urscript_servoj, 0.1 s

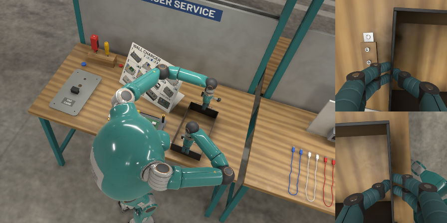R joints 82 39 -70 124 -99 93 58, 310 -39 73, 0 0 -100, -74 -67 0, 0, tips 0 -7 144, 12 7 146, -12 7 146. L joints 82 46 -66 74 -96 89 -94, 559 185 70, 0 -1 -100, -75 -66 0, 0, tips 0 7 144, 12 -7 146, -12 -7 146. Torso joints 479. Base. Camera -306 -763 1737, 31 49 -81, 90 -43 8
servoj([1.4245, 0.6809, -1.2161, 2.1643, -1.7301, 1.6256, 1.0192]) # right
rq_move(255) # right
set_thumb([0.000, -0.007, 0.144]) # right
set_index([0.012, 0.007, 0.146]) # right
set_middle([-0.012, 0.007, 0.146]) # right
servoj([1.4316, 0.8012, -1.1484, 1.2875, -1.6785, 1.5496, -1.6486]) # left
rq_move(255) # left
set_thumb([0.000, 0.007, 0.144]) # left
set_index([0.012, -0.007, 0.146]) # left
set_middle([-0.012, -0.007, 0.146]) # left
set_torso([0.479])
set_base([0.000, 0.000, 0.0000])

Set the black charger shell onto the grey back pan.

servoj([1.4265, 0.6817, -1.2131, 2.1652, -1.7260, 1.6269, 1.0194]) # right
set_thumb([0.000, 0.031, 0.114]) # right
set_index([0.012, -0.024, 0.125]) # right
set_middle([-0.012, -0.025, 0.125]) # right
servoj([1.4317, 0.8049, -1.1468, 1.2933, -1.6768, 1.5525, -1.6376]) # left
set_thumb([0.000, -0.030, 0.114]) # left
set_index([0.012, 0.027, 0.124]) # left
set_middle([-0.012, 0.026, 0.124]) # left
set_base([0.000, 0.000, -0.0001])
